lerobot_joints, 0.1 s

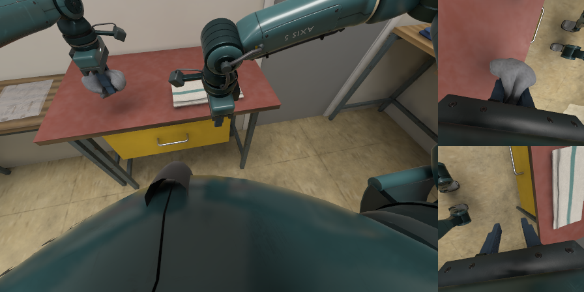R joints 110 28 -111 116 -94 71 -2, 426 -78 331, 25 0 -97, 97 -1 25, 40. L joints 96 25 -100 55 98 -87 -60, 609 213 334, 0 0 -100, -100 -1 0, 21. Torso joints 364. Base. Camera 99 -15 674, 55 -12 -83, -21 -98 0
{"right_j1.pos": 109.6, "right_j2.pos": 28.4, "right_j3.pos": -111.5, "right_j4.pos": 116.1, "right_j5.pos": -94.5, "right_j6.pos": 70.8, "right_j7.pos": -1.8, "right_grip.pos": 37, "left_j1.pos": 95.5, "left_j2.pos": 25.2, "left_j3.pos": -100.0, "left_j4.pos": 55.4, "left_j5.pos": 98.4, "left_j6.pos": -86.6, "left_j7.pos": -60.1, "left_grip.pos": 19, "t1.pos": 363.8, "forward.pos": 0.0, "left.pos": 0.0, "turn_left.pos": 0.0}

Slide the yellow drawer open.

{"right_j1.pos": 108.7, "right_j2.pos": 26.1, "right_j3.pos": -112.1, "right_j4.pos": 116.3, "right_j5.pos": -97.7, "right_j6.pos": 70.2, "right_j7.pos": 1.7, "right_grip.pos": 37, "left_j1.pos": 95.6, "left_j2.pos": 25.2, "left_j3.pos": -100.0, "left_j4.pos": 55.4, "left_j5.pos": 98.3, "left_j6.pos": -86.6, "left_j7.pos": -60.2, "left_grip.pos": 11, "t1.pos": 363.7, "forward.pos": 0.0, "left.pos": 0.0, "turn_left.pos": 0.0}
